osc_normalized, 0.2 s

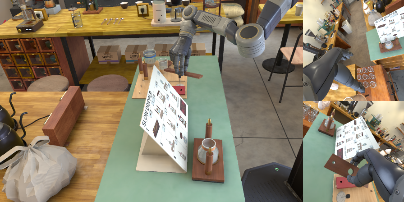R 515 -242 1057, 8 16 -98, 69 70 17, 33, tips 14 22 124, 24 70 125, 7 70 124, -10 43 56, -22 42 50. L 362 369 1349, 0 0 -100, -100 0 0, 96, tips 15 12 123, 21 -106 124, 4 -106 125, -13 -107 122, -28 -104 102. Base. Camera 827 661 1613, -14 -79 -60, -97 24 -8

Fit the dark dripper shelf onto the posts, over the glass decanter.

[-0.035, 0.282, 0.048, -0.022, 0.050, -0.222, 0.62, 0.000, 0.000, 0.000, 0.000, 0.000, 0.000, 0.000, 0.000, 0.000, 0.000, 0.000, 0.000, 0.000, 0.000, 0.000, 0.000, 0.000, 0.000, 0.000, 0.000, 0.000, -1.00, 0.000, 0.000, 0.000, 0.000, 0.000, 0.000, 0.000, 0.000, 0.000, 0.000, 0.000, 0.000, 0.000, 0.000, 0.000, 0.000, 0.000, 0.000]
